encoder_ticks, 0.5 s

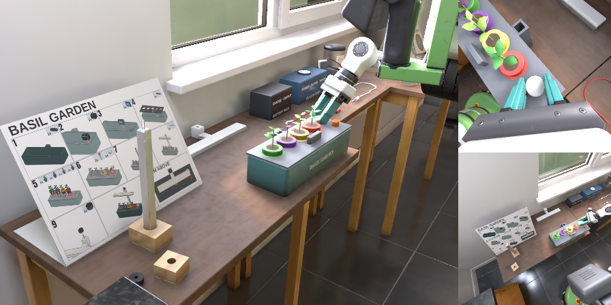R joints 113 73 -90 102 -79 75 -58, 639 -305 110, 40 38 -83, 68 -73 0, 38. Torso joints 347. Base. Camera 423 976 604, 33 -83 -44, -93 -38 2
3338,2873,1027,3204,1149,2900,1386,38,347,0,0,2048

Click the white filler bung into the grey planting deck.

3334,2879,1029,3207,1148,2902,1393,27,347,0,0,2048
